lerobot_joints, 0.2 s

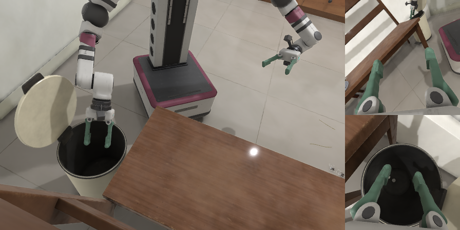R joints -1 36 62 -154 27 17, 418 -474 -10, 58 -30 -75, -43 -90 3, 55. L joints 3 44 50 126 -93 44, 327 337 92, 33 -92 -20, -91 -26 -34, 100. Torso joints 467. Camera 866 -445 695, -54 30 -79, 36 93 11
{"right_j1.pos": -1.1, "right_j2.pos": 36.5, "right_j3.pos": 62.2, "right_j4.pos": -153.9, "right_j5.pos": 26.9, "right_j6.pos": 17.3, "right_grip.pos": 55, "left_j1.pos": 3.1, "left_j2.pos": 44.0, "left_j3.pos": 50.2, "left_j4.pos": 126.0, "left_j5.pos": -92.8, "left_j6.pos": 44.0, "left_grip.pos": 100, "t1.pos": 466.6}

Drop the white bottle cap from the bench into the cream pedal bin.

{"right_j1.pos": -3.0, "right_j2.pos": 38.2, "right_j3.pos": 68.1, "right_j4.pos": -155.1, "right_j5.pos": 30.7, "right_j6.pos": 20.7, "right_grip.pos": 95, "left_j1.pos": 3.1, "left_j2.pos": 44.0, "left_j3.pos": 50.2, "left_j4.pos": 126.0, "left_j5.pos": -92.8, "left_j6.pos": 43.9, "left_grip.pos": 100, "t1.pos": 466.6}
